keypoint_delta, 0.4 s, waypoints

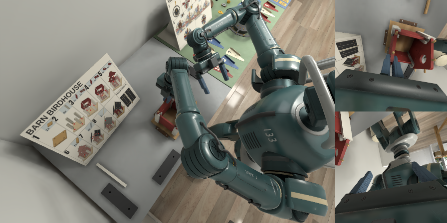R 272 577 369, 53 52 -68, 79 -1 61, 110. L 62 638 315, -6 99 -9, 79 -1 -61, 7. Base. Camera 819, 9 92 37, 99 -10 0

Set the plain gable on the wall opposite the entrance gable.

R500500500500500500500500500 L500508500494500504505500496 B500500500
